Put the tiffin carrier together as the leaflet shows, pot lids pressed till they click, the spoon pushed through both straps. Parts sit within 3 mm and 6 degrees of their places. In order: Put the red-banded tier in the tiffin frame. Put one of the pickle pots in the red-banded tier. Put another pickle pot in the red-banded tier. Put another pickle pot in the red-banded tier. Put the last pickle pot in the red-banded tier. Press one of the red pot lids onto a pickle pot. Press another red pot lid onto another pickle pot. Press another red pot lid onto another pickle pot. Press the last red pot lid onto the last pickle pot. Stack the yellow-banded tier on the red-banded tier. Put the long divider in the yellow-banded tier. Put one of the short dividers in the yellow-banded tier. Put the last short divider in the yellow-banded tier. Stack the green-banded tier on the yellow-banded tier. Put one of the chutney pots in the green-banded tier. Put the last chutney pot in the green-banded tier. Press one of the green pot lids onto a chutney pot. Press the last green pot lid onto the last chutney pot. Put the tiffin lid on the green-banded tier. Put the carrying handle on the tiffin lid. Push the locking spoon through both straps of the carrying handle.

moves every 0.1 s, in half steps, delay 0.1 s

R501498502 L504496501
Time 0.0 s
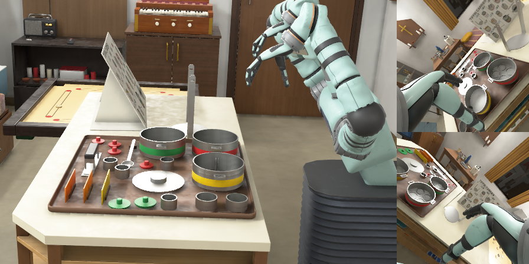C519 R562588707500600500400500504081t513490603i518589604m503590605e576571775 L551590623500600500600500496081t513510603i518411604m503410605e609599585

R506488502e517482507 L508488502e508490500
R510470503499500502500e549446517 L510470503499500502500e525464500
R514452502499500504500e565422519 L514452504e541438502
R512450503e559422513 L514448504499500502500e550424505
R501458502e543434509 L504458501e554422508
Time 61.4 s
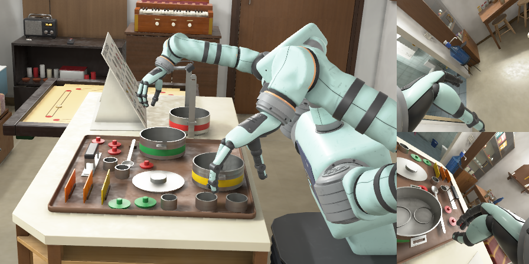C519 R465625679493600493423490437014t512526604i520552605m506552606e556595700 L522592464500600499585501553081t513510603i518411604m503410605e606581454

R446514413501484502500
R459524407500484500500
R469530404500484500500
R476534404501484502500
R481536403501484502500e453504472
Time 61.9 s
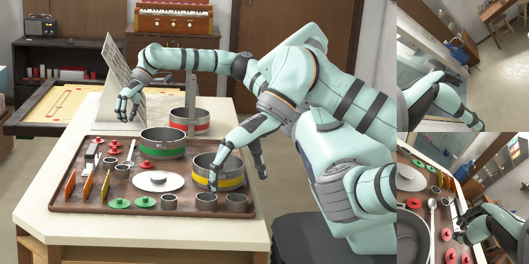C519 R452631654495600493434491425014t512526604i520552605m506552606e539595692 L522592464500600499585501553081t513510603i518411604m503410605e606581453

R481534408500486500500
R483528417498488501500
R487524433498490501500
R493516451500492500500
R496508471501494502500
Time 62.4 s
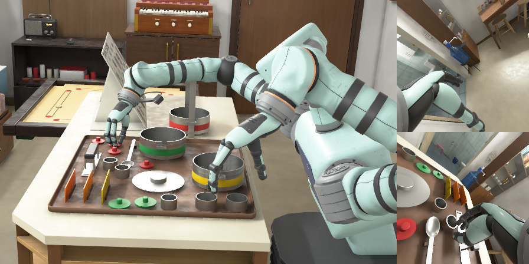C519 R448641630496600493444491417014t512526604i520552605m506552606e528597684 L522592464500600500585500553081t513510603i518411604m503410605e606581454

R500504486
R501500494
R502498499
hold
hold
hold
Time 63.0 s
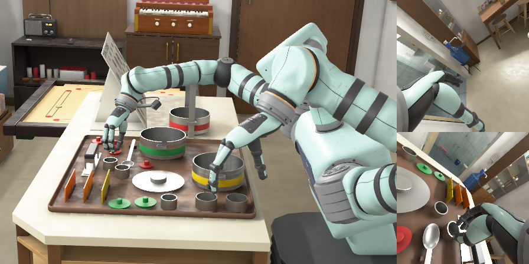C519 R448643625495600493446492416014t512526604i520552605m506552606e526598682 L522592464500600500585501553081t513510603i518411604m503410605e606581454

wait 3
R504514502
R504530502499500498500
R504536502
R501534502t500503500i500498500m500496499
R503522500t500505500i500495500m500494499e493510497
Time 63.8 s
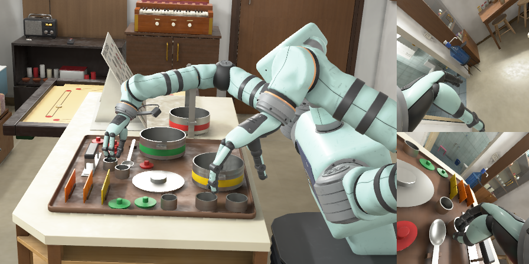C519 R448650626496600493446492416014t512526604i520552605m506552606e525600683 L522592464500600500585501553081t513510603i518411604m503410605e606581454

R503512500e494500495
R503506500t500505500i500495500m500495500e495504496
Rt500505500i500495500m500495500e492506496
Ri500495500
Rt500502499i500499499m500499499
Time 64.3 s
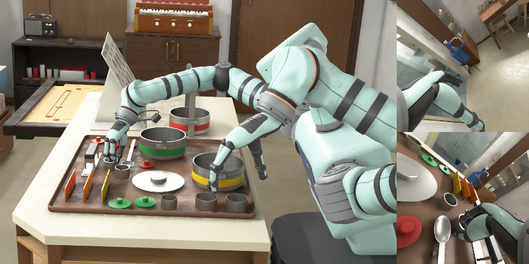C519 R448653626496600493446492416002t513531605i520546606m506545606e525601683 L523592464500600500585501553081t513510603i518411604m503410605e606581454

Rt501509497i499497498m499497498
Rt502515494i498495497m499494496
R503494500t502516493i498493497m499493496
R503472505m499492496
R505450514500502500500
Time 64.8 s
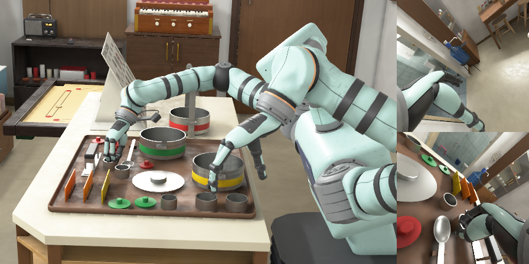C519 R448652626496600493446492416000t513534604i519546605m505545605e525601683 L522592464500600500585500553081t513510603i518411604m503410605e606581454

R511446544500510500500i499492497
R518450573500518500500t501514495
R520454591500522500500e548480527
R521454595500522500500
R521454595500522500500
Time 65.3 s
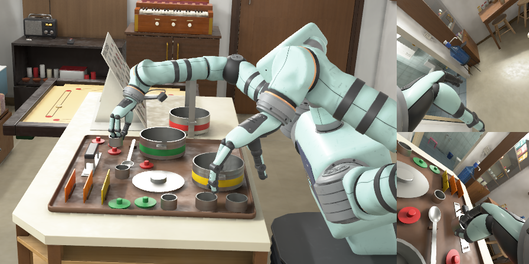C519 R450639643495600493435491424000t513533604i520545605m505545605e533596688 L523592464500600500585501553081t513510603i518411604m503410605e606581454

R520454594500524500500
R524456593500524500500
R527458594501522502500
R536464592501522502500
R548472589502524499500
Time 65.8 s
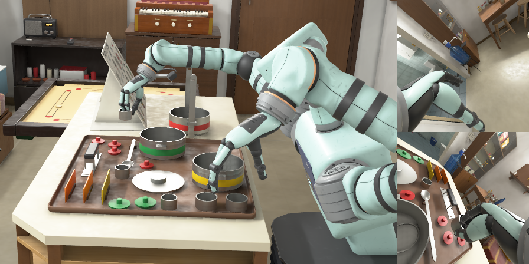C519 R454628670492600494421490440000t512533604i520545605m505545605e546594696 L522592464500600500585501553081t513510603i518411604m503410605e606581454

R558482586502524499500
R567490580500524500500
R571494577500524500500
R573496576502522499500
R573496576502522499500
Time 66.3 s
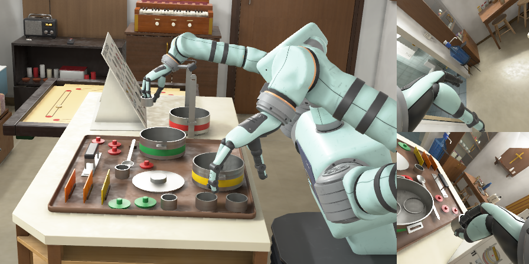C519 R470625694491600496409490460000t512533604i520545605m505545605e564595702 L523592464500600500585501553081t513510603i518411604m503410605e606581454

R573498576500522500500
R575498575499522498500e556516502
R575498575499522498500
R571504572500522500500t501515494i499494498
R563514565502522499500
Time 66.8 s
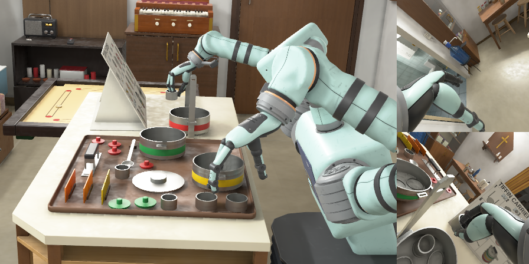C519 R488626717491600497402490480000t512533604i520545605m505545605e582599704 L523592464500600499585501553081t513510603i518411604m503410605e606581454

R542532542502514499500
R519546516
R505540504
R502524499
R500510497
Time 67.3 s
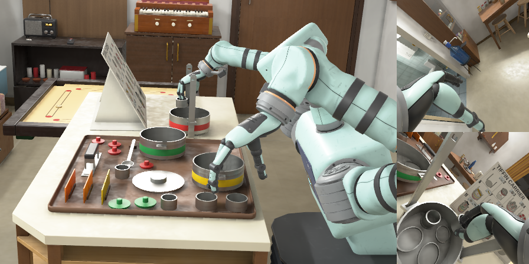C519 R495636725491600499401491488000t512533604i520545605m505545605e589600704 L522592464500600499585501553081t513510603i518411604m503410605e606581453

hold
hold
hold
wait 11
R506514498499500506500
R508534497498500511500
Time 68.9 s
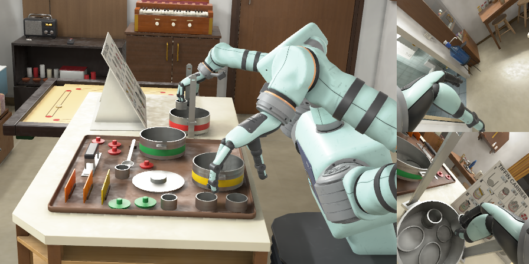C519 R495637725491600499401491488000t512533604i520545605m505545605e589600704 L522592464500600499585501553081t513510603i518411604m503410605e606581454

R508544497499500520500e528528498
R508548497502500523500
R506536498502500516500
R504518499
R502508499
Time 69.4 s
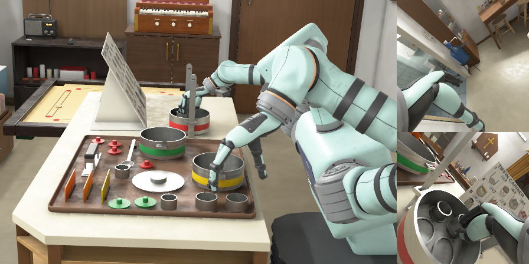C519 R496648724476597498404476488000t512533604i520545605m505545605e596606704 L523592464500600499585501553081t513510603i518411604m503410605e606581454

R502506499
R502502499
R502500499499500496500
R502498499497500490500
R502498499498500487500
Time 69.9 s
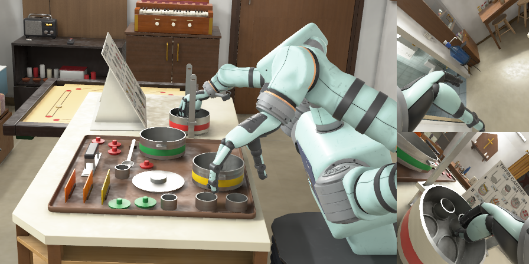C519 R496651724477597498403477488000t512533604i520545605m505545605e595607704 L523592464500600499585501553081t513510603i518411604m503410605e606581454

R499498498498500484500
R499498498500500486500
R499496498499500491500
hold
hold
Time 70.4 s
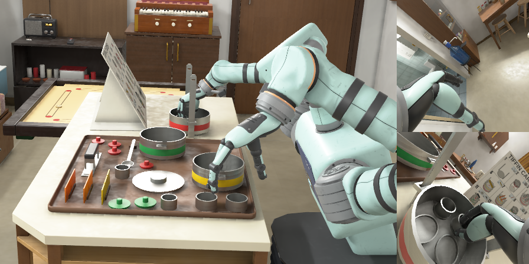C519 R495651724489599497401489488000t512533604i520545605m505545605e590603704 L522592464500600499585501553081t513510603i518411604m503410605e606581454

Ri498493497m500492495
hold
hold
hold
Rt501507498i499497499m499496499
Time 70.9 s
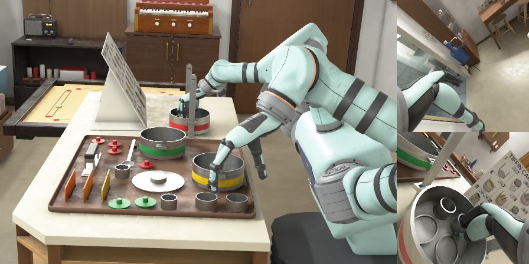C519 R495651724490599497401489488000t512533604i519545605m506544604e590603704 L522592464500600499585501553081t513510603i518411604m503410605e606581454

Rt499500500i501500500m499500500
R503494500t500499500i500501500m500501500
Rt500499500i500502500m500502500
R502496499t500498500i500502500m500502500
Rt500498500i500503500m500503500
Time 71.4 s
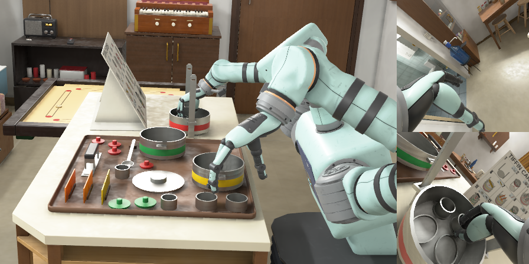C519 R495651725490599497401489488002t512531604i520546605m506546605e590603704 L522592464500600499585501553081t513510603i518411604m503410605e606581454

Rt500496500i500506500m500505500
Ri500505500
Rt501497500i500503500m499503500
hold
hold
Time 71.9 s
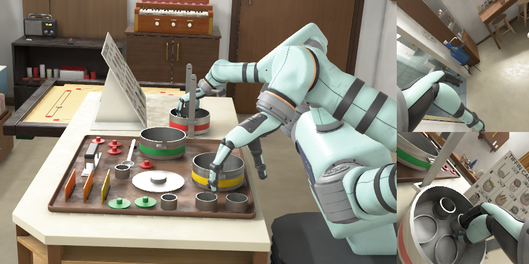C519 R495651725490599497401489488012t512527604i520552605m506552605e590603704 L522592464500600499585501553081t513510603i518411604m503410605e606581454

hold
R502494499
hold
R502480499
R502458499
R503434498
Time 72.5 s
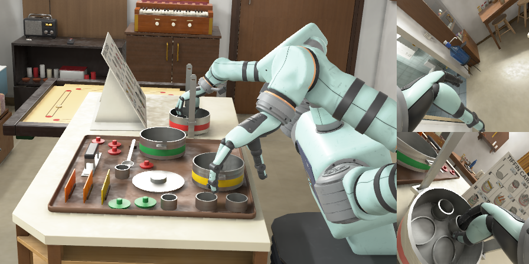C519 R495648725490599497401489488013t513526604i520552605m505552605e590603704 L522592464500600499585501553081t513510603i518411604m503410605e606581454

R503414498
R499400496
R493396490
R480412472500502500500i500501500m500501500
R460438447502506499500
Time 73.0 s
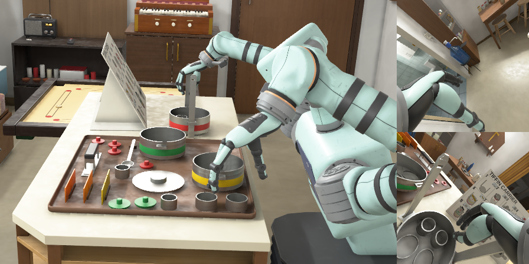C519 R494624723489599497401489489013t513526604i520552605m505552605e589599704 L523592464500600499585501553081t513510603i518411604m503410605e606581454

R445468429502508499500e465494505
R439496421500508500500
R437510417501506502500
R438518416501506502500
R438518416498508501500
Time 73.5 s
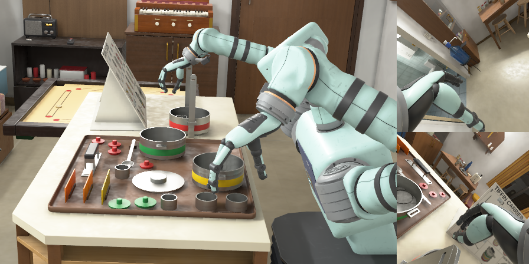C519 R480621702490600499401490495014t513526604i520553605m505553605e580597704 L522592464500600499585501553081t513510603i518411604m503410605e606581453

R438516419498508501500
R438516419500508500500
R438516416500508500500
R442516414500508500500
R446518413501508502500
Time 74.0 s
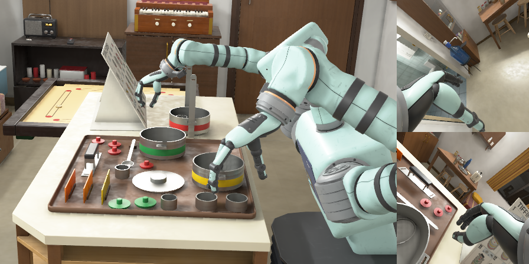C519 R464626678491600499400491503014t513526604i520553605m505553605e563595702 L522592464500600499585501553081t513510603i518411604m503410605e606581453

R455520409501508502500
R465520405500506500500
R474518401500506500500e433494471
R481520401500508500500
R486520400500508500500
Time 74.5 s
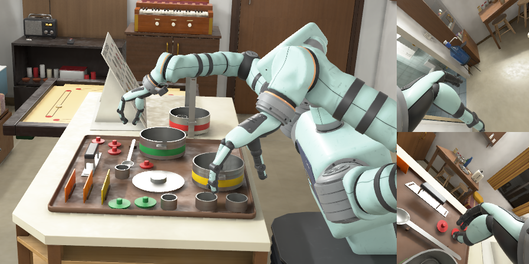C519 R455632651491600501401491510014t513526604i520553605m505553605e544594695 L522592464500600499585501553081t513510603i518411604m503410605e606581454

R487520399498508501500
R487522399498508501500
R486522400500508500500
R489518408500508500500
R491516421500506500500e446492445
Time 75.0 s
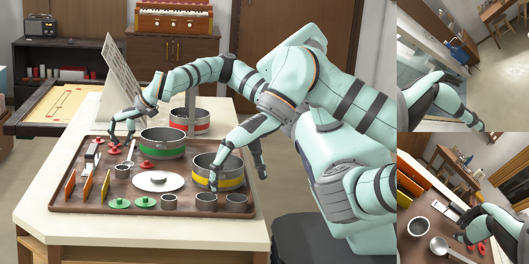C519 R452639623492600501402491518014t513526604i520553605m505553605e526594681 L522592464500600499585501553081t513510603i518411604m503410605e606581454

R494512440500504500500e462494453
R497506461
R499502478
R500500490
R500498497
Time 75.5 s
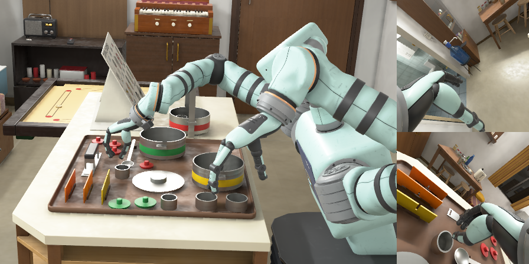C519 R451642611492600502403492521014t513526604i520553605m505553605e517593669 L523592464500600500585501553081t513510603i518411604m503410605e606581454

R502498499
hold
hold
R501496502500502500500
hold
R503496500
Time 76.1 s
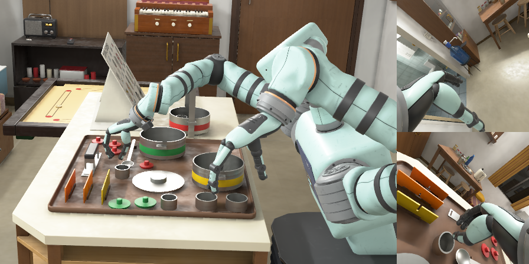C519 R451642610492600502403492522014t513526604i520553605m505553605e517593669 L523592464500600500585501553081t513510603i518411604m503410605e606581454

hold
hold
R502516503
R503534505501498502500
R502538503
R502534503t500503500i500498500m500498500
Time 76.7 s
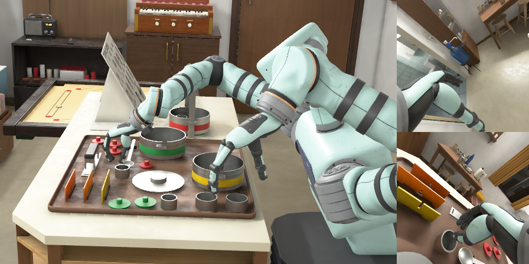C519 R451646611491600502403491521014t513526604i520553605m505553605e517594669 L523592464500600500585501553081t513510603i518411604m503410605e606581454

R503524500t500505500i500496500m500495500
R503516500i500496500
R503506500t500505500i500495500m500495500
R501502502t500505500i500495500m500495500
Ri500495500m500495500
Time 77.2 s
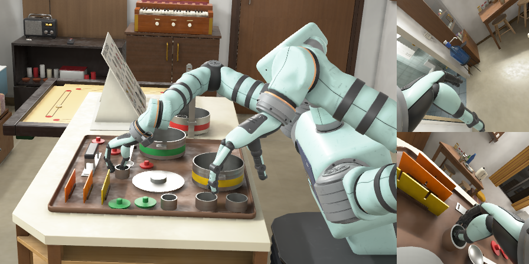C519 R451653611491600502403491521005t513531605i520549605m505548605e516598669 L522592464500600500585501553081t513510603i518411604m503410605e606581454

Rt500505500i500495500m500495500
Rt500503499i500499499m500499499
Rt501509496i499497498m500497497
R504492502t501515493i498494497m499494496
R504472502t502515493i498493497m499493496
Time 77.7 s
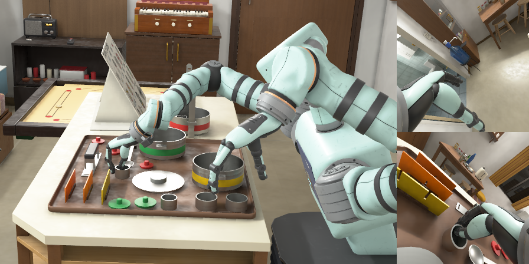C519 R451653611491600502403491521000t513534605i520545605m505545605e515598669 L522592464500600500585501553081t513510603i518411604m503410605e606581454

R504448502
R509428509i499492497
R518420519500502500500t501513495
R542438542500506500500
R561464562500510500500
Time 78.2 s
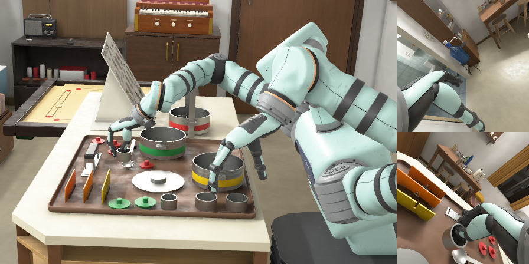C519 R453639613491600502403491521000t513536604i520545605m505544604e519592671 L522592464500600500585500553081t513510603i518411604m503410605e606581454

R569482574499512498500
R571490577499510498500
R573492576500510500500
R575494575500512497500
R573494576500512497500
